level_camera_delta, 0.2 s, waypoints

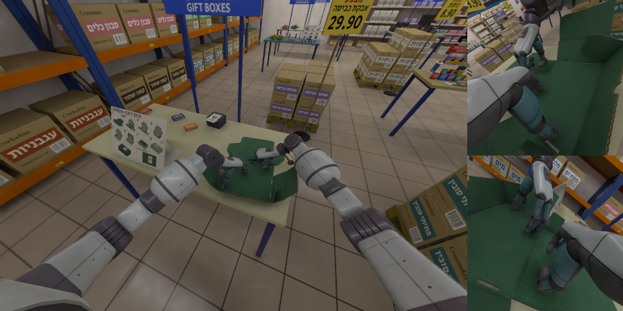R 150 704 615, -18 98 6, -95 -19 26, 23, tips 24 28 132, 25 89 135, 9 54 93. L 14 696 522, 10 99 -9, -79 2 -61, 100, tips 21 4 153, 30 -118 155, 5 -116 153. Base. Head 8 45. Camera 1499, 0 71 71, 100 0 0

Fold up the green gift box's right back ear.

R509479498503500513501t500500500i500501500m500500500 L500513498497501501499t500498500i500501500m500498502 B500500500
